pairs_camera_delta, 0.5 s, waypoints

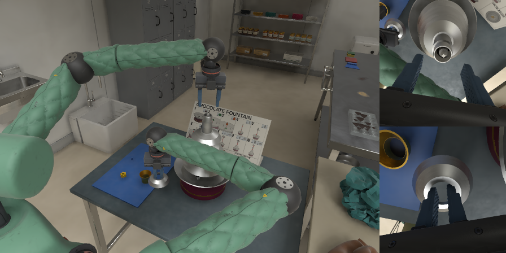R -139 221 1104, -3 85 53, 100 1 5, 14. L 75 -92 981, -3 84 54, 100 2 2, 58. Base. Camera 885, 3 -84 -54

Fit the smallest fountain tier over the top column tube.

R: position x=-70 y=-22 z=+69 rotation rx=+0.5 ry=+0.6 rz=+0.7 grip=+6 | L: position x=+0 y=-1 z=+0 | base forward=+0 left=+0 turn_left=+0.0
